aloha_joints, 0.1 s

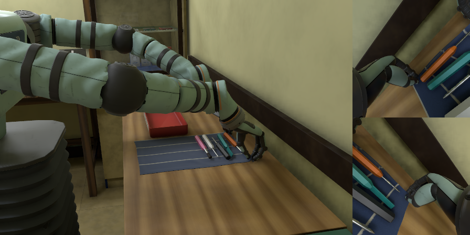R joints 80 28 -77 56 65 -60 76, 688 -94 811, 2 0 -100, 100 0 2, 1, tips 14 36 101, 17 48 104, 4 50 104. L joints 90 29 -96 56 75 -50 80, 688 93 813, 1 0 -100, -100 0 -1, 0, tips 13 -32 105, 19 -42 106, 3 -43 106. Torso joints 217. Base. Camera 389 -828 1191, 13 94 -32, 99 -15 -3
[1.562, 0.505, -1.684, 0.979, 1.302, -0.879, 1.400, 0.00, 0.013, -0.032, 0.105, 0.019, -0.042, 0.106, 0.003, -0.043, 0.106, 1.404, 0.494, -1.347, 0.978, 1.131, -1.046, 1.324, 0.01, 0.014, 0.036, 0.101, 0.017, 0.048, 0.104, 0.004, 0.050, 0.104, 0.217, 0.000, 0.000, 0.000]

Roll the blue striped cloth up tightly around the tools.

[1.558, 0.501, -1.685, 0.973, 1.297, -0.874, 1.400, 0.00, 0.013, -0.040, 0.103, 0.018, -0.038, 0.104, 0.004, -0.039, 0.104, 1.404, 0.492, -1.346, 0.973, 1.133, -1.045, 1.320, 0.00, 0.014, 0.040, 0.100, 0.017, 0.045, 0.103, 0.004, 0.048, 0.104, 0.217, 0.000, 0.000, 0.000]
